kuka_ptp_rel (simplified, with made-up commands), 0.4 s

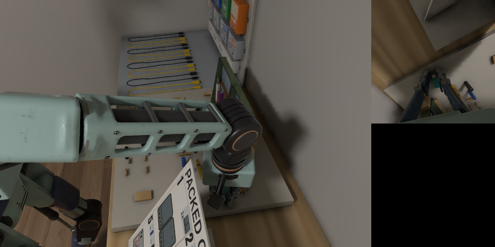R joints 56 67 62 88 125 -61 119, 567 -143 48, 3 14 -99, -97 23 0, 22. Torso joints 408. Base. Camera 449 -481 618, 8 73 -68, 99 -15 -4

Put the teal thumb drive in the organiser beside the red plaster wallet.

PTP_REL {A1 0.04, A2 -0.07, A3 -0.13, A4 0.15, A5 0.04, A6 0.27, A7 0.51}
GRIP(7.8)
